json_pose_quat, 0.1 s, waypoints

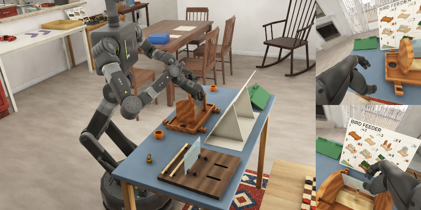R 463 -73 153, 14 38 -91, 97 -26 4, 15, tips 15 32 125, 23 61 125, 6 62 126, -10 40 66, -21 39 58. L 371 189 113, 18 -33 -92, -96 -25 -10, 60, tips 15 -9 124, 24 -84 125, 7 -84 125, -9 -40 66, -21 -40 59. Base. Camera 655 -1562 860, -25 86 -44, 97 24 -8
{"right": {"position": [0.463, -0.073, 0.153], "rotation": [0.110, -0.774, -0.599, -0.175], "gripper": 0.015, "thumb": [0.015, 0.032, 0.125], "index": [0.023, 0.061, 0.125], "middle": [0.006, 0.062, 0.126], "ring": [-0.010, 0.040, 0.066], "little": [-0.021, 0.039, 0.058]}, "left": {"position": [0.371, 0.189, 0.113], "rotation": [0.076, 0.769, -0.609, 0.178], "gripper": 0.060, "thumb": [0.015, -0.009, 0.124], "index": [0.024, -0.084, 0.125], "middle": [0.007, -0.084, 0.125], "ring": [-0.009, -0.040, 0.066], "little": [-0.021, -0.040, 0.059]}, "base": [0.000, 0.000, 0.000]}

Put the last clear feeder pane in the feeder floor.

{"right": {"position": [0.477, -0.119, 0.165], "rotation": [0.113, -0.773, -0.598, -0.178], "middle": [0.007, 0.061, 0.126], "ring": [-0.010, 0.041, 0.065], "little": [-0.021, 0.039, 0.060]}, "left": {"position": [0.371, 0.188, 0.113], "rotation": [0.075, 0.766, -0.614, 0.176], "little": [-0.021, -0.039, 0.059]}, "base": [0.000, 0.000, 0.001]}
